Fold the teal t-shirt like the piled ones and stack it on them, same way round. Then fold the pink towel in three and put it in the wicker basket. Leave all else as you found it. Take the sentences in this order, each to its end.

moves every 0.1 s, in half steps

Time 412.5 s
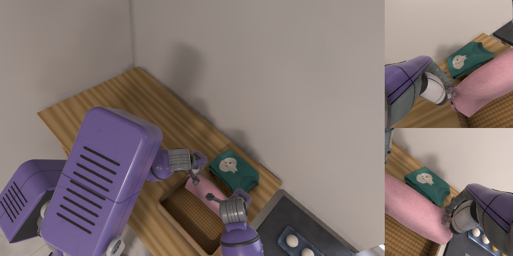C551 R565720340499600500564501577000t521545621i524562627m505557625r487552622e564701253 L530720373500600500432500426000t518456622i521441627m504450624r487452622e455716365

R504516507501500497500 L504516507
R504516507 L507516508501500497500
R506518506 L507516508
R507518508502500499500 L507518508
R507518508503500497500 L507518510501500497500
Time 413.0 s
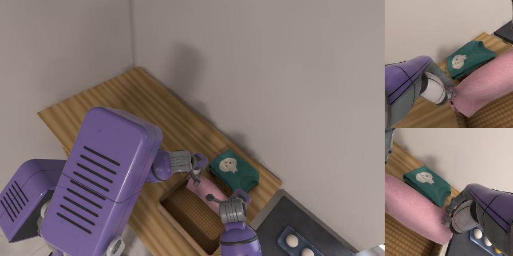C551 R566725342501600501564499577000t521545621i524562627m505558625r487552622e563703253 L532725375501600501432501427000t518456622i521441627m504450624r487452622e453718365

R507518508 L507520510
R509520508 L507520510501498497500
R509520510501500497500 L509520510504498499500
R510522512503500497500 L512522511504500499500
R510524512503500497500 L513522513503500497500
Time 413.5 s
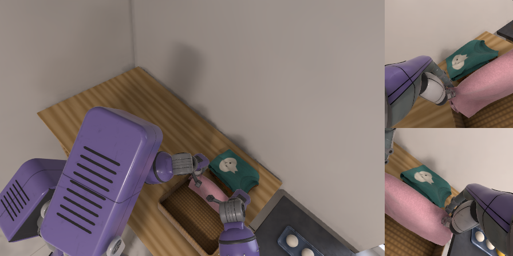C551 R569731345503600503564496577000t521545621i524562627m505558625r487552622e562705253 L535730378503600503433504426000t518456622i521441627m504450624r487452622e451719364

R513522513503500497500m500489495 L513522515503500497500
R513524513503500497500 L513522515503500497500
R513524513503500497500 L513524513503500497500
R511524513503500497500 L510524512503500495500
R510526512505500496500 L510526512504500494500
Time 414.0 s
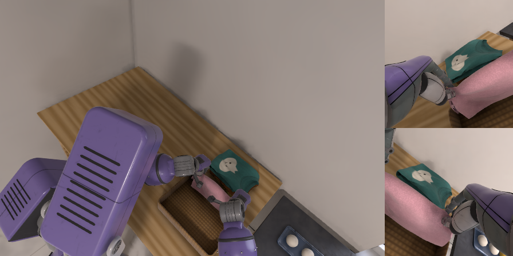C551 R572737349506600506563492577000t521545621i524562627m504557625r487552622e560708253 L538737382506600506433508426000t518456622i521441627m504450624r487452622e450721363

R507526508505500496500 L507528508506500494500
R503528503505500496500 L503528501505500496500
R500526500507500496500 L497526497505500496500
R493524492505500496500 L491522490504500494500
R489522487503500495500 L484520484
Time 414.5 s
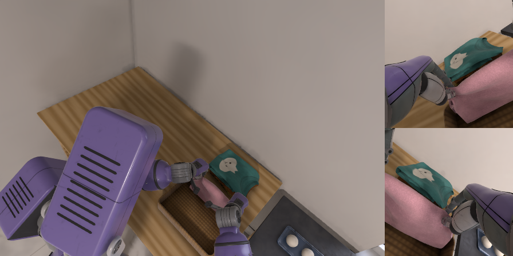C551 R572744349509599510563486577000t521545621i524562627m504557625r487552622e557711251 L538744381510599510433515427000t518455622i521441627m504450624r487452622e445724361

R487520485503502497500 L484518484501500497500
R487518485504502499500 L487518485502500499500
R487516487 L489518485502500499500
R487516487 L489516485e482506497
R490516488499500498500 L487514487
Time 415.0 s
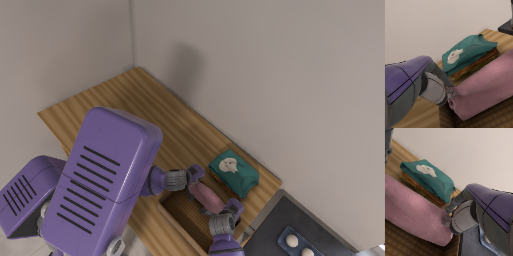C551 R569749345511599512563484576000t521545621i524562627m504557625r487552622e555714246 L534748377511599512434516427000t518455622i521441627m504450624r487452622e440727358

R490516488e500500485 L488514489
R490514488502500499500 L490514488502500499500
R490512488 L490512488
R490512488 L490512488
R491510492 L491510492
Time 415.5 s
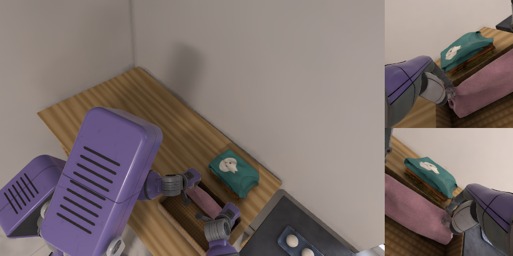C551 R566753342511599513563483576000t521545621i524562627m504557625r487552622e554714242 L531752374512599513434517427000t518455622i521441627m504450624r487452622e437729357

R494506496 L494506496
hold
hold
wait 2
R499504496 L496504495
R495506491 L493506492
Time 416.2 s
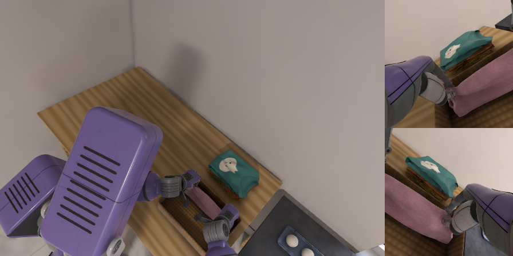C551 R565754341511599512563483576000t521545621i524562627m504557625r487552622e554715241 L530753373511599512434517427000t518455622i521441627m504450624r487452622e436729356

R493508490 L490508488
R491508490 L490508488
R490510488499498498500 L488512489
R490510488 L488512489
R489512487 L489510487
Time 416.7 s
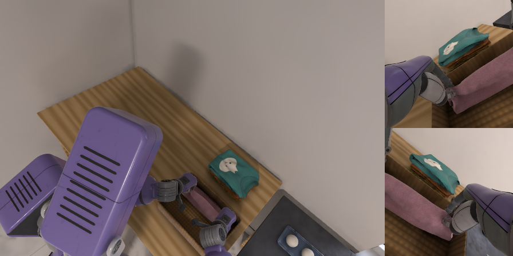C551 R563756338512598512562483576000t521545621i524562627m504557625r487552622e552715238 L527756370512599513434517427000t518455622i521441627m504450624r487452622e432731354

R487512487 L489512485
R487512485 L486514483
R487512485 L484512484
R486514483499500503500 L484514484498500501500
R486512483 L484514484
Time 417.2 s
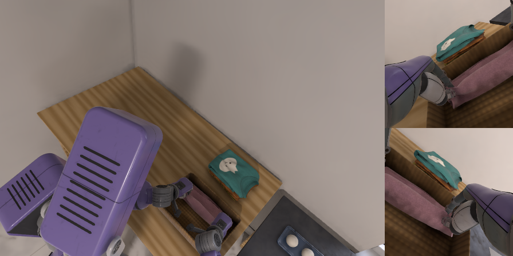C551 R559760334511599512562484577000t521545621i524562627m504557625r487552622e551716234 L524759366511599512434516427000t518455622i521441627m504450624r487452622e428732352

R485512486498500501500 L484514484499500503500
R485512486496500501500 L486512483497500503500
R487512485497500503500 L487512485497500503500
R487512485 L487512485e489500499
R487510487497500503500 L487510485497500503500
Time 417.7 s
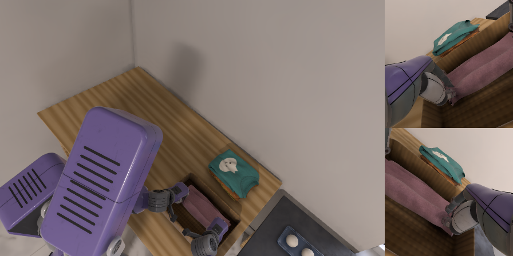C551 R555763330509599510562486577000t521545621i524562627m504557625r487552622e549717231 L520762361509599510433514427000t518455622i521441627m504450624r487452622e425733350

R490508488497500503500 L487510487497500503500
R492508488497500503500 L490510488497500503500
R493508490497500503500 L490508488497500503500
R491508490 L491508490497500503500
R491506492497500503500 L491508492
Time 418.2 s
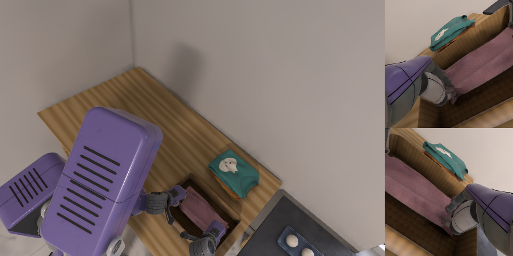C551 R552765327507600507563490577000t521545621i524562627m504557625r487552622e548717230 L517765358506600507433510426000t518455622i521441627m504450624r487452622e423734349

R496504495 L496504495498500501500
Rr500499500 L499502498
hold
hold
R499500498 L499500498m501508496
R497500499t497517492i496480492m500492497r500502500 L497500497t500479490i499520492m501505498r500498500
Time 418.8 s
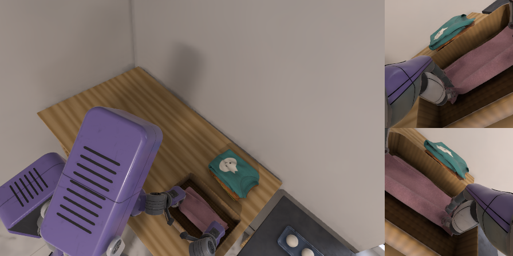C551 R552766326506600506563491577000t521545621i524562627m504557625r487551622e548717229 L516765357506600506433509426000t518455622i521441627m504450624r487452622e423734348

R497498497t495501500i497491497m500499499r500507500 Lt498497498i500508496m500496500r500492500
R497498497t495490503i498497498m500502500r500508500 L497500499t496506501i499503498m500494501
R499500496t495484503i500502499m500507500r500511500 L497500497t495514502i498497499m500488501r500492499
R497500497t495490502i500499499m500503500r500504500e504496499 Lt495511502i498502499m500491502r500495500
Rt497488500i500505499m500507500r500506500e504496499 L497500499t496514501i498497499m500487502r500491500
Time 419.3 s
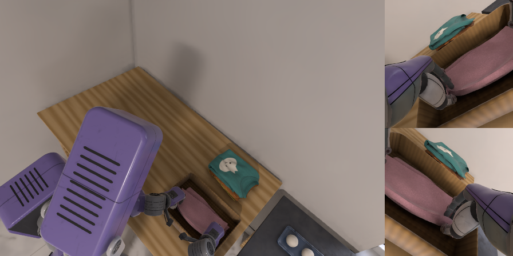C551 R551765325506600506563491577017t515530625i521562625m504563625r487562622e549716229 L515765357506600506433509426013t515467624i521437626m504441624r487441621e422734348

R497500499t499494500i500505500r500505500 L497500499t499508500i499495498m500487501r500491500
Rt501497500r500505500 Lt500504500m501487501
Rt501501500 L499500498t501500500i499499499m501490501r500497500
Li499502499
Li499504499
R500498500 L500498500i499506499m500497501
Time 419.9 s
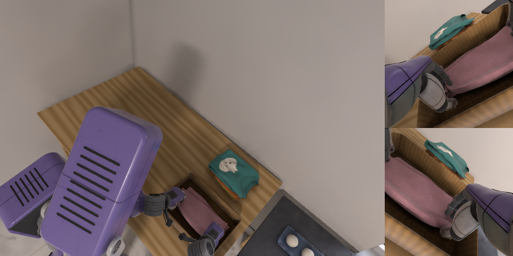C551 R551766325506600506563491577026t515526624i521567626m504567625r487568622e549716229 L515765356506600506433509426029t515473624i521428625m504430624r487433621e422734348

R496492495 L497492497i499507499m500497502
R491486492500502500500 L494486494i499508499m500498502
R491484490 L493482492m500499502
R491482490 L493480492501500502500i500503500m500502500
R491478492 L494476494i501499501m500504499
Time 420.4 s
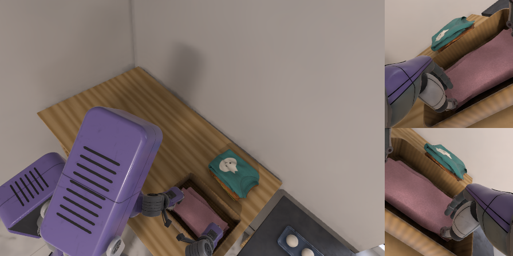C551 R549761323506600506563491577026t515526624i521567626m504567625r487568622e549715227 L513761355506600507433509426025t515473624i520436624m504430626r487433621e422734348

R494474494 L496474493t500503500i501495501m500501499r500497500
R494468494 L496470495i501495501m500500499
R494468494500500500500t500498500i500503500m500502500r500502500 L497468497
R497466497501500497500t500497500m500503500r500503500 L497466499e512496511
R499464498 L499466498501500497500t500502500i500497500m500498500r500498500e512496511
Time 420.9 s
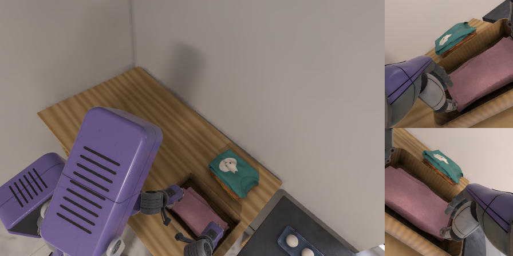C551 R547753322507600507563490577031t515524624i521570626m504570625r487570622e550714227 L512752354506600507433509426030t515476624i521431626m504431625r487430621e424734349

R500464500501500497500 L500466500
R500468500t500498500i500502500m500502500r500502500 L500466500501500497500m500498500r500498500
R497470499504500499500t500496500i500504500m500504500r500504500e509488503 L500468500504500499500t500504500i500497500m500496500r500496500
R499470498 L500472500504500499500i500497500m500497500
R500472500501500497500 L500474500
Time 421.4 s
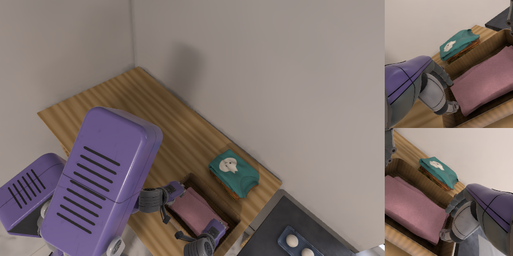C551 R547744322508599509563487576039t515520624i521574626m504574625r487574622e553711227 L512744354508599509433512427039t514480624i521426626m504426625r487425621e427733350

R500476500501500497500 L500476500501500497500
R500476500 L501478502
R500480500502500499500 L503480501502500499500
R500488500 L502488499
hold
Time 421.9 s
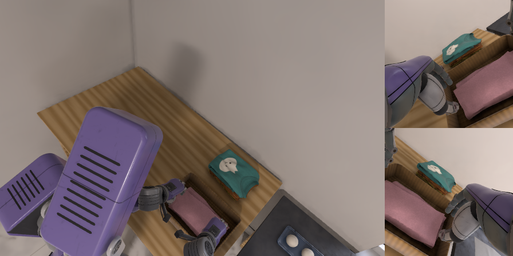C551 R547739322510599511563486576039t515520624i521574626m504574625r487575622e554710228 L513739354509599510433514427040t514481624i521426626m504426625r487425621e430733351

hold
hold
R504496499498500501500t500496500i500504500m500504500r500504500 L499496503t501504500i500496500m500496500r500496500
R508492498496500501500t500498500i500502500m500502500r500502500 L497492505498500501500t501502500i500498500m500498500r500498500
R510490499497500503500t500493500i500507500m500506500r500507500 L496490508496500501500t500507500i500493500m500493500r500493500
R512488498495500504500t501498500i500502500m500501500r500502500 L496488508497500503500t500502500i500498500m500498500r500498500
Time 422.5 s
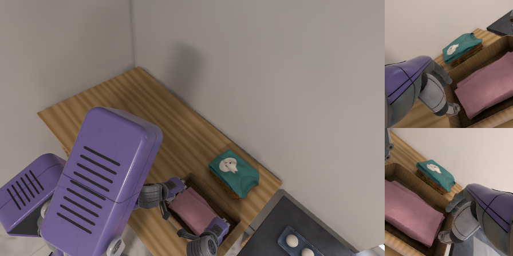C551 R549737321508599508563489577049t514515624i521579626m504579625r487580622e555709228 L512737355508599509433512427050t515485624i521421626m504421625r487420621e430732351

R511488496495500504500t501493500i500506500m500506500r500506500 L496486508497500503500t500507500i500494500m500494500r500494500
R511488496496500506500t500498500i500501500m500502500r500501500 L496486508497502503500t500502500i500498500m500498500r500499500
R512486498496500506500t500493500i500506500m500507500r500506500 L496486508t500507500i500493500m500493500r500494500
R512486498495500504500t500498500i500502500m500502500r500502500 L496488508497500503500t500502500i500498500m500498500r500498500
R512488498495502504500t500494500i500507500m500506500r500507500 L496490508t500507500i500494500m500494500r500493500
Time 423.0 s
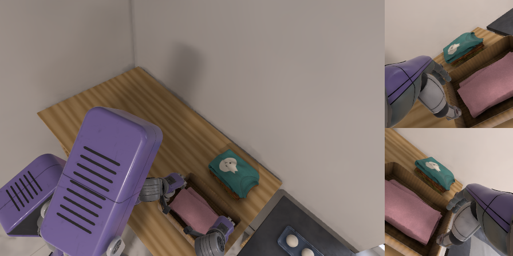C551 R552734320504600504564495577061t515509625i521584626m504585625r487585622e558706230 L511734357506600506432508427062t515491624i521415626m504415625r487415621e432731353

R510490499t500490500i500510500m500510500r500510500 L497490505t500510500i500490500m500490500r500490500
R504496499499500503500t500486500i500514500m500514500r500513500 L499494503498500501500t500513500i500487500m500487500r500488500
Rr500510500 Lr500491500
Lt500505500
hold
Lm500499500 B499500500
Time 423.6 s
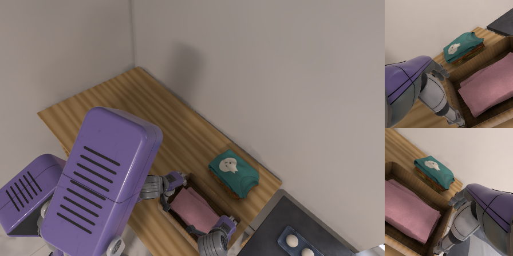C551 R553733320502600502564497577090t515494624i521599626m504599625r487600622e558705230 L511733357505600505432507427090t515506625i521401626m504401625r487401622e433731354

B492500500
B480500500
B466500500
B454500500
B445500500
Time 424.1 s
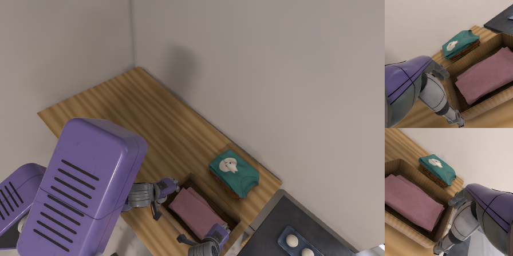C551 R544733310502600502564497577090t515494624i521599626m504599625r487600622e549705220 L502733348505600505432507427090t515506625i521401626m504401625r487401622e424731344

B441500500
B440500500
B445500500
B453500500
B463500500
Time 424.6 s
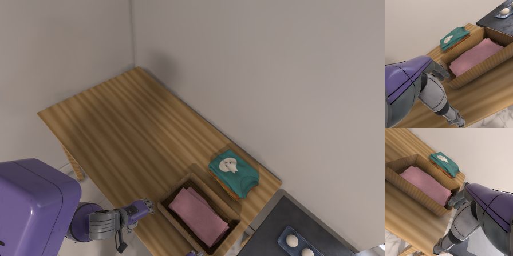C551 R522733287503600503564496577090t515494624i521599626m504599625r487600622e528705198 L480732325505600505432507427090t515506625i521401626m504401625r487401622e403731322

R506502504 B475500499
B489500499
hold
hold
hold
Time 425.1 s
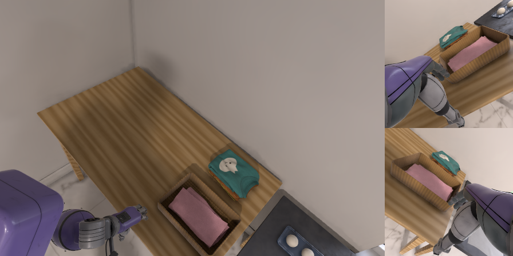C551 R518733283502600502564497577090t515494624i521599626m504599625r487600622e524705193 L476733321505600505432507427090t515506625i521401626m504401625r487401622e398731317

hold
hold
hold
hold
hold
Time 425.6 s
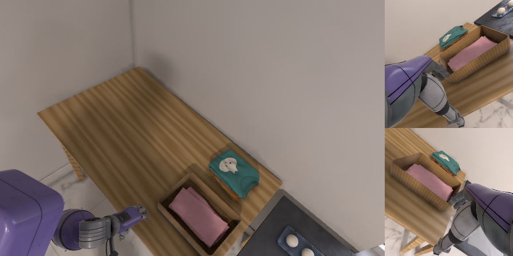C551 R518733283502600503564497577090t515494624i521599626m504599625r487600622e524705193 L476733320505600505432507427090t515506625i521401626m504401625r487401622e399731317

hold
hold
hold
hold
hold
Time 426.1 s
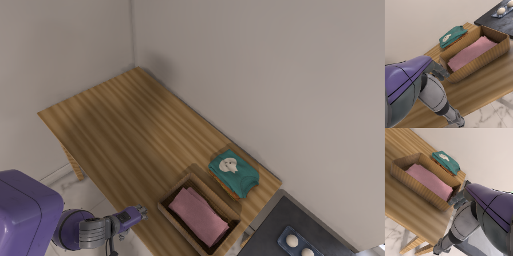C551 R518733283502600503564497577090t515494624i521599626m504599625r487600622e524705193 L476733320505600505432507427090t515506625i521401626m504401625r487401622e398731317

hold
hold
hold
